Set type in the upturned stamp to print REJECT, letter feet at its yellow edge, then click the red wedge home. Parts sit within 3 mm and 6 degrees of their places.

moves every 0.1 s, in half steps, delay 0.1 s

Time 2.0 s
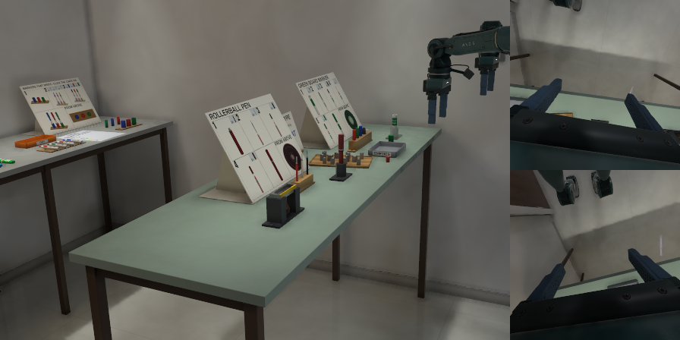C515 R707577758500600500446500416110e748536819 L640586685500600499446500416110e688521628

hold
R500496500 L500496500
R500484500e500484500 L500484500e500484500
R500466500e500466500 L500466500e500466500
R500452500e500454500 L500452500e500454500
R500446500e501450498 L500444500e502452501
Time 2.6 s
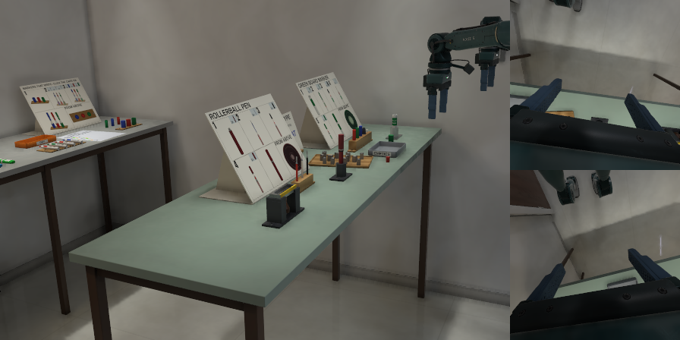C515 R707572758500600500446500416110e748532819 L640581686500600500446500416110e688518628

R500450500e501454498 L500450500e502456501
R500458500e500460500 L500458500e500460500
R500460500e500460500 L500462500e500460500
R500460500e500460500 L500462500e500460500
R500462500e500462500 L500462500e500460500
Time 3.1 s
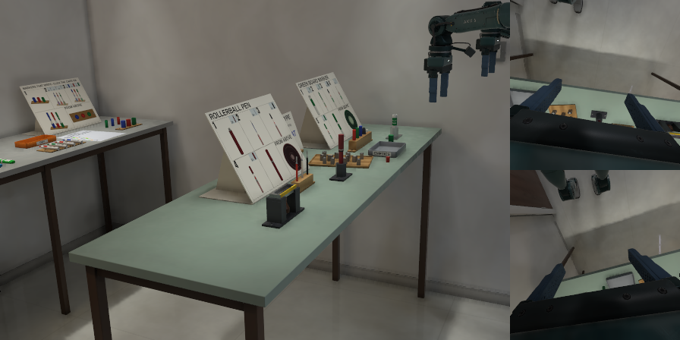C515 R707559758500600500446500416110e748520819 L640568686500600499446500416110e688506628

R500464500e499462502 L500464500e498462499
R500474500e499464502 L500472500e498462499
R500488500
hold
hold
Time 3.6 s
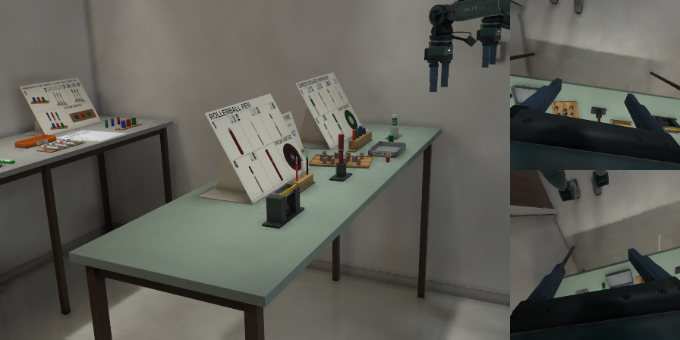C515 R707553758500600500446500416110e748511819 L640562685500600499446500416110e688497628

hold
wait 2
B501501500
B502503501
B503506503
B504508504
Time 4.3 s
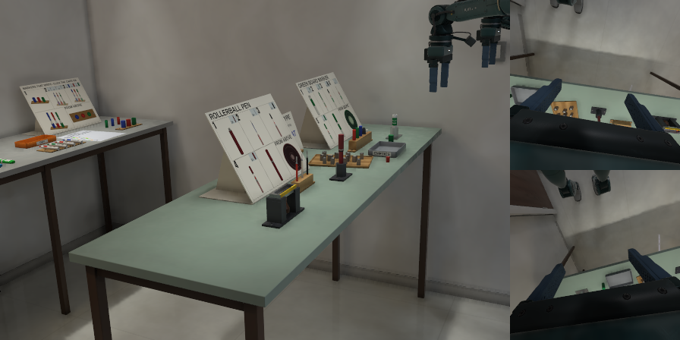C515 R706553758500600500446500416110e747512819 L640562685500600499446500416110e687497628

B505510504
B506512505
B508514506
B509517507
B510519508
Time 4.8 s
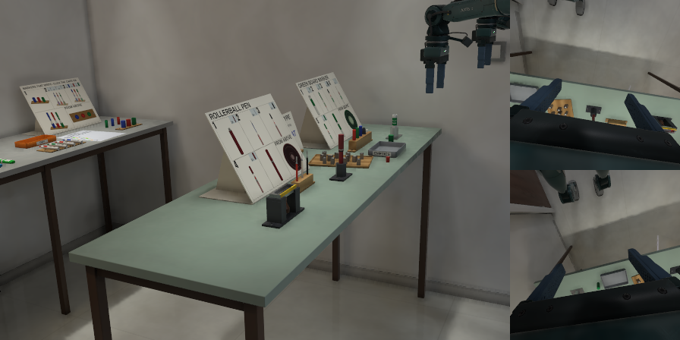C515 R700553753500600500447500415110e740512815 L635562680500600499448500415110e683497623

B511521509
B512522510
B513524511
B514526512
B515529512
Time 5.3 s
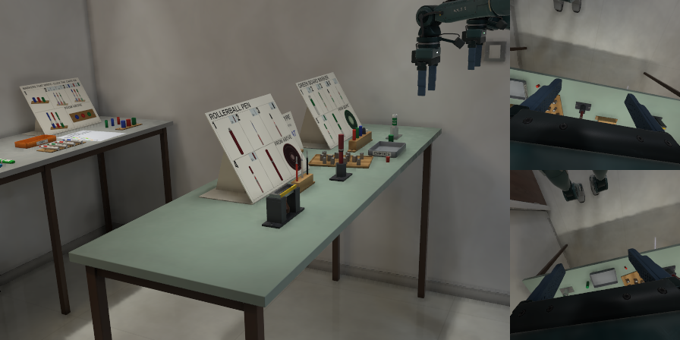C515 R688553744500600500450500413110e725512808 L625562668500600499451500413110e675497614

B516530513
B516532514
B517533514
B518534515
B519535515
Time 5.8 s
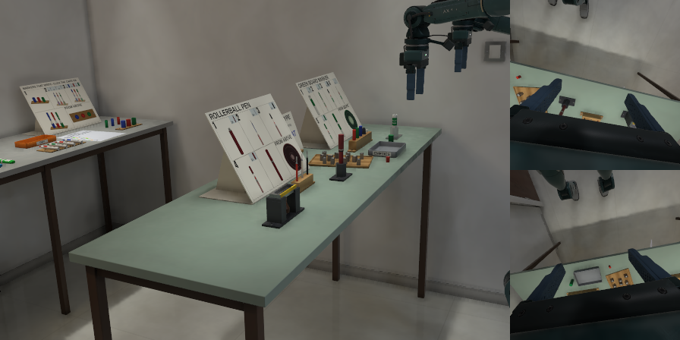C515 R671553730500600500454500411110e705512795 L612562651500600499455500411110e665497599

B519537516
B520538516
B520539517
B521540518
B521541518
